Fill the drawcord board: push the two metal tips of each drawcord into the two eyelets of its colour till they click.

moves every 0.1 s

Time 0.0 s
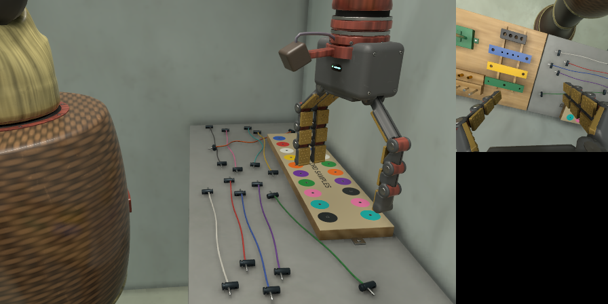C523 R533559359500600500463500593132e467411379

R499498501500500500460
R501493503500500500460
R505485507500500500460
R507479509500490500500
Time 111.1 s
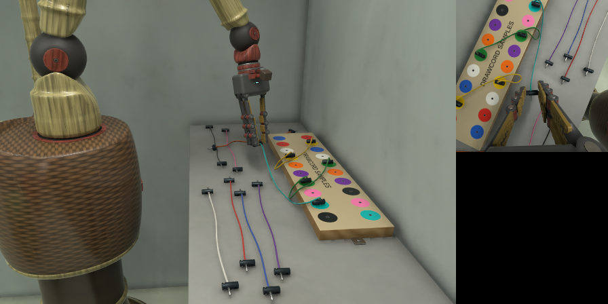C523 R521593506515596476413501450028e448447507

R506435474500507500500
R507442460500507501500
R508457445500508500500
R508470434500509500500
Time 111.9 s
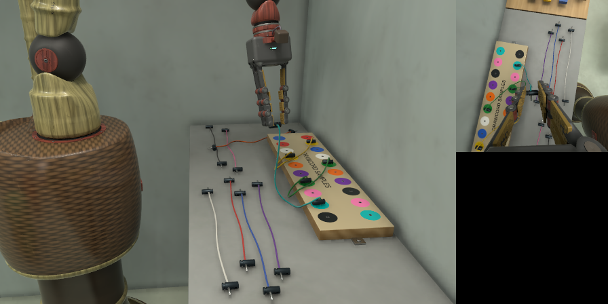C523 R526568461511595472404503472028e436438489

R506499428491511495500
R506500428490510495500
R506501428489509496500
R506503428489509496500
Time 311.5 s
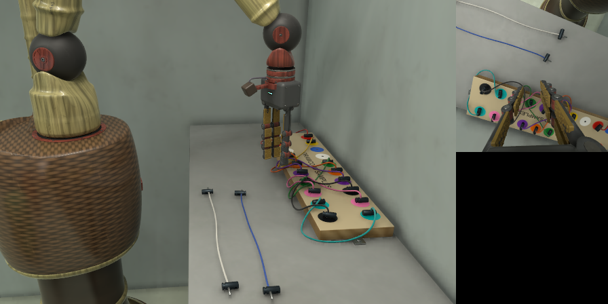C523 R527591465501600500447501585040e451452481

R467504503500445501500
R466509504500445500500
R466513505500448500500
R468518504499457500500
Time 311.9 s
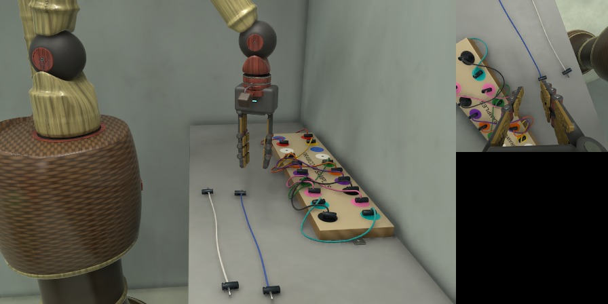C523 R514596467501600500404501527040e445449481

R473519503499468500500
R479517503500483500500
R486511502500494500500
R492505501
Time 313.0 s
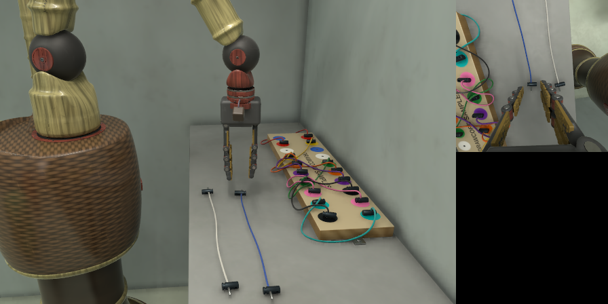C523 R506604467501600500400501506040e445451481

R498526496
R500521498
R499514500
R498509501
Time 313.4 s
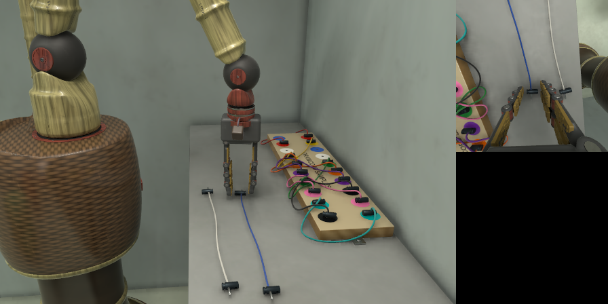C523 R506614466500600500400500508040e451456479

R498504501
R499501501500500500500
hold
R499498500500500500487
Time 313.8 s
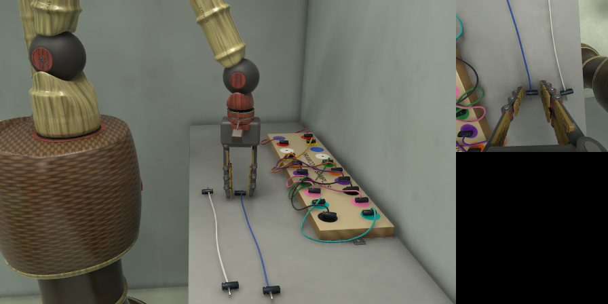C523 R506615466500600500400500508040e452457479

hold
hold
hold
hold
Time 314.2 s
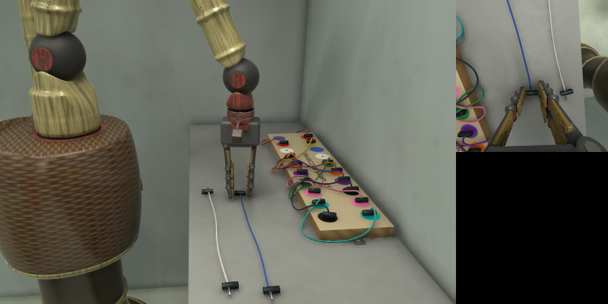C523 R506615466501600500400500508028e452457479

R499498501500500500497
R499498501499500500500
R499498502493500501500
R498498503486500501500
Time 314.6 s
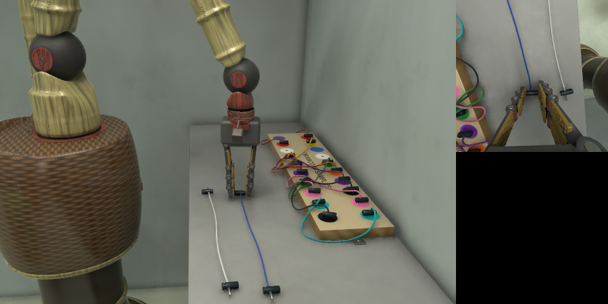C523 R506615466500600497400500508028e452457480

R499498504483500501500
R499497504484500500500
R500493502488500500500
R500487501492500500500
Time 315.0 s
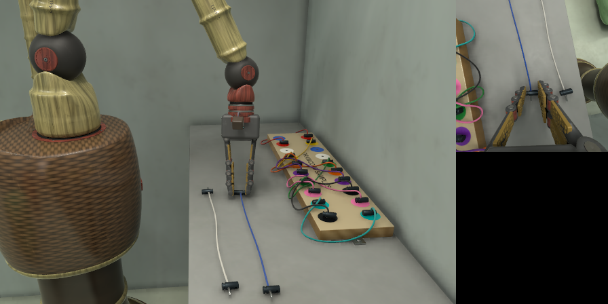C523 R506614468499597476400501508028e452458488

R499478501
R498473501
R499479500499500500500
hold
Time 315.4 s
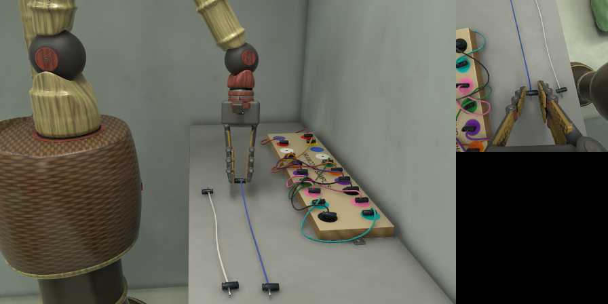C523 R506605468499596473400501508028e446454490

hold
hold
hold
hold
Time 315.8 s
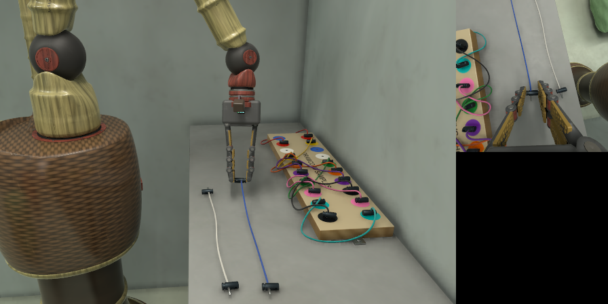C523 R506606468498596472400501508028e447454490

hold
R499498499
hold
hold
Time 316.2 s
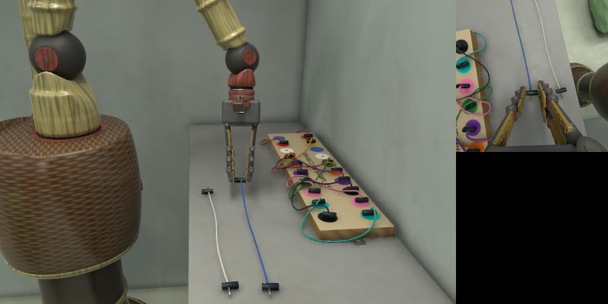C523 R506605468498596472400501508028e447454490

hold
R498489507
R497478517500503500500
R497464533500516500500
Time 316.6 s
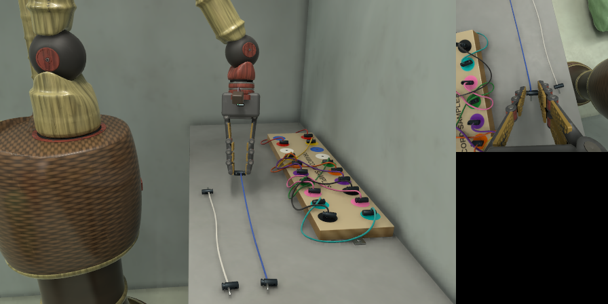C523 R506600472498596472401501512028e444452491

R497459547500532500500
R501464558500545500500
R502477563501551501500
R504489562501554501500
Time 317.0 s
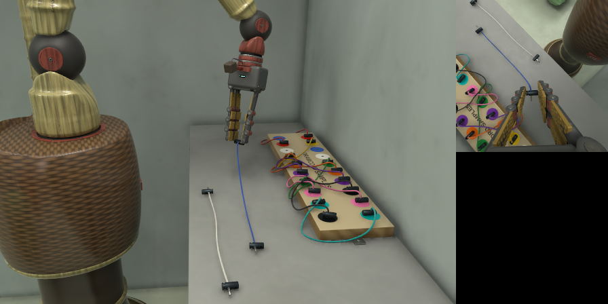C523 R507588495483596479425501567028e443449498

R505493560501555500500
R505497557501555500500
R505497556502555500500
R507499555502555500500
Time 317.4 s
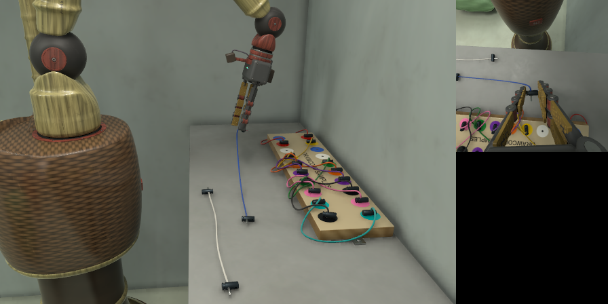C523 R509587518473596496491501600028e449452504

R510500554502555500500
R513502553501555501500
R516503551502555502500
R521504547507552506500
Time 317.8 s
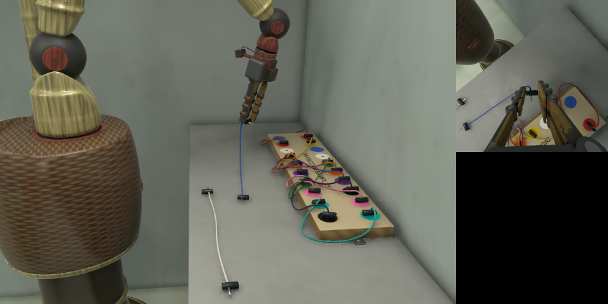C523 R515588539477596517561501579028e453454507

R526505542513549511500
R531507535520546513500
R535510530524544512500
R537513526526541508500
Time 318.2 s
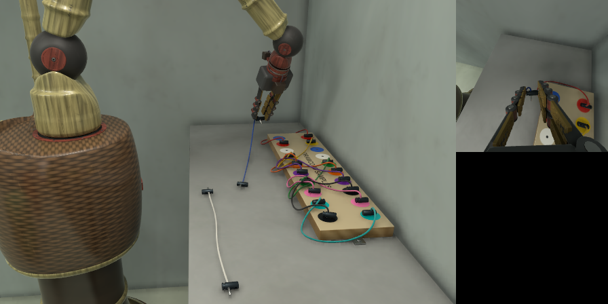C523 R528592553483583554596500529028e462462504

R537517522526538505500
R534521515521531502500
R529524508515522500500
R521520504508512499500
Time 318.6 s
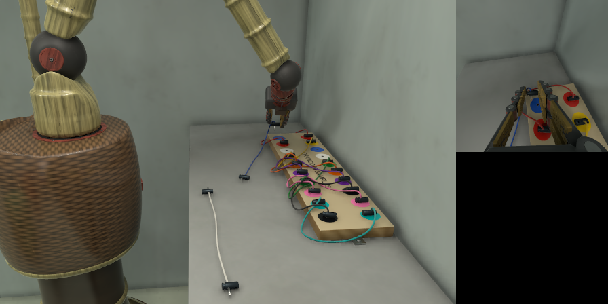C523 R541600559505565576600500493028e470473500

R513514501
R506506500501502499500
R501502499
hold
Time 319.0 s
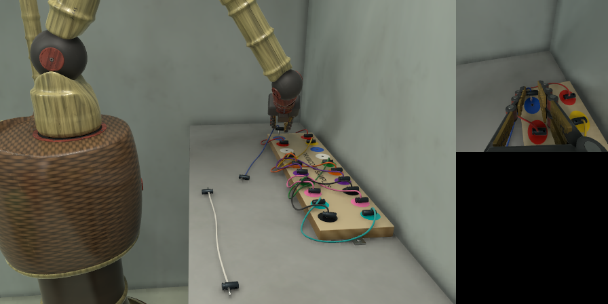C523 R544603559507564576600500491028e473477500

hold
hold
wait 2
R500498500
hold
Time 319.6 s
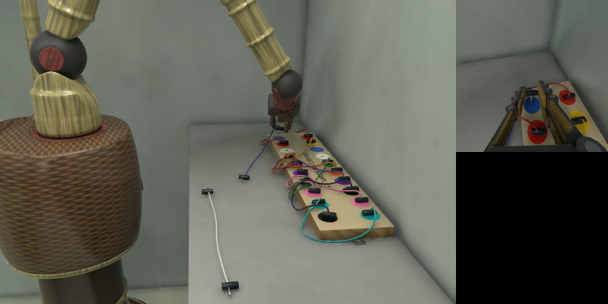C523 R544603559508564576600499490028e473477500

hold
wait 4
R499499496
R500500493
R499502493
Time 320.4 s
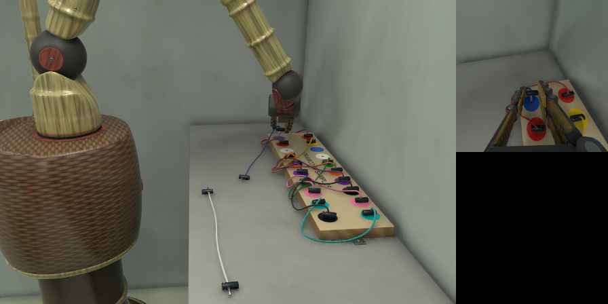C523 R544604558508564576600499490028e473477499

R499502495
R499503499
R499503501
R499504501
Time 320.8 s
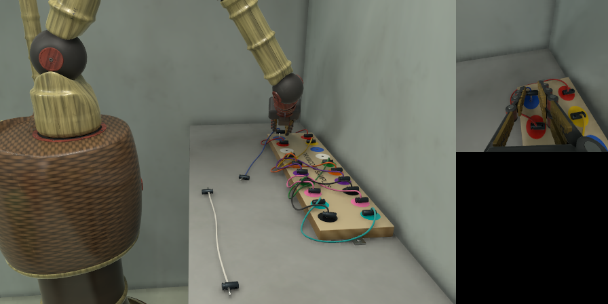C523 R544605557508564576600499490028e474479499

R499503500
hold
R499500499
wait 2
R499500498497500500500
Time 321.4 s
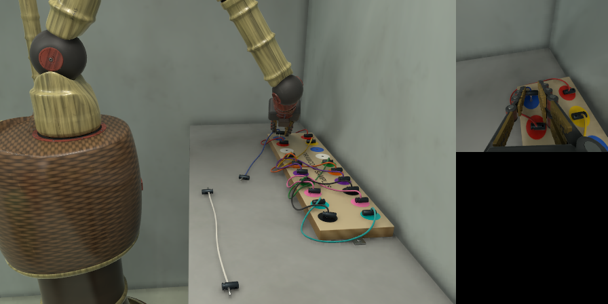C523 R544606557508564576600500490028e474479499

R499500496494500500500
R498501495490500501500
R498501495486500501500
R498501496483500501500
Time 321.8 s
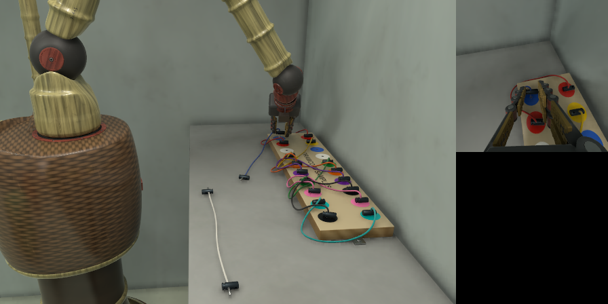C523 R544606556507574567600500491029e473476501

R498501496480500501500
R498501498478500502500
R499501500476500502500
R499501502475500502500
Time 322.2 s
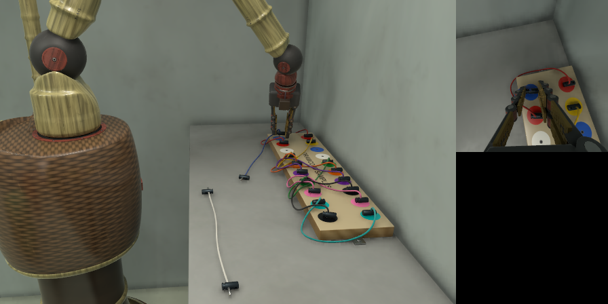C523 R544607556504591541600500491028e470469509

R498501503475500502500
R498502503476500501500
R498503502478500501490
R499504500483500501500
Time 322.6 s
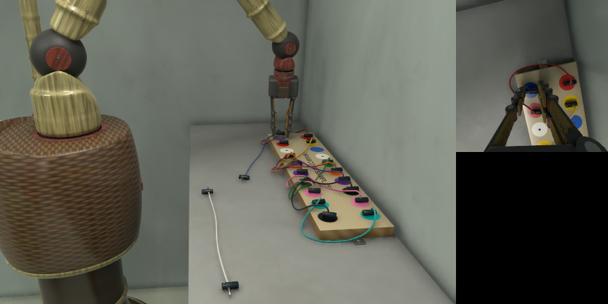C523 R544607557502600509600499490028e470468521

R499505498487500501500
R498506497493500501500
R497507497
R497507497499500500500
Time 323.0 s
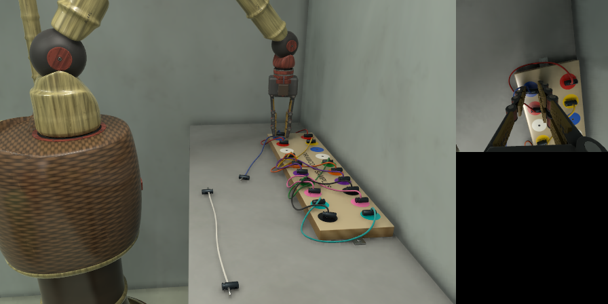C523 R544608557501600501600499490027e471470525

R497507498
hold
hold
R498503499500500501510
